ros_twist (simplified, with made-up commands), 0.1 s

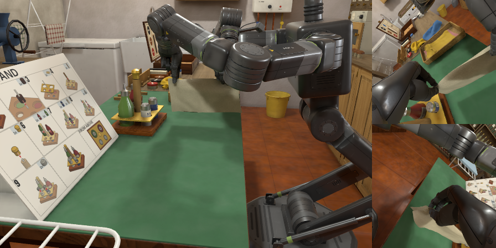R 325 192 159, 0 0 -100, -1 100 0, 0, tips 16 47 121, 22 59 125, 4 56 124, -12 53 122, -28 55 109. L 516 194 161, 0 0 -100, 0 100 0, 0, tips 12 -42 124, 17 -53 126, 6 -45 63, -10 -43 56, -22 -42 51. Base. Camera 316 1190 385, 15 -92 -36, -99 -16 0

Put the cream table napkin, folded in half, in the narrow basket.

right_twist: {linear: {x: 0.000, y: -0.003, z: 0.001}, angular: {x: 0.00, y: 0.00, z: 0.00}}
right_gripper: {position: 0.000}
right_thumb: {thumb_x: 0.000, thumb_y: 0.000, thumb_z: 0.000}
right_index: {index_x: 0.000, index_y: 0.000, index_z: 0.000}
right_middle: {middle_x: 0.000, middle_y: 0.000, middle_z: 0.000}
right_ring: {ring_x: 0.000, ring_y: 0.000, ring_z: 0.000}
right_little: {little_x: 0.000, little_y: 0.000, little_z: 0.000}
left_twist: {linear: {x: 0.000, y: -0.003, z: 0.000}, angular: {x: 0.00, y: 0.00, z: 0.00}}
left_gripper: {position: 0.000}
left_thumb: {thumb_x: 0.000, thumb_y: 0.000, thumb_z: 0.000}
left_index: {index_x: 0.000, index_y: 0.000, index_z: 0.000}
left_middle: {middle_x: 0.000, middle_y: 0.000, middle_z: 0.000}
left_ring: {ring_x: 0.000, ring_y: 0.000, ring_z: 0.000}
left_little: {little_x: 0.000, little_y: 0.000, little_z: 0.000}
cmd_vel: {linear: {x: 0.000, y: -0.120}, angular: {z: 0.00}}
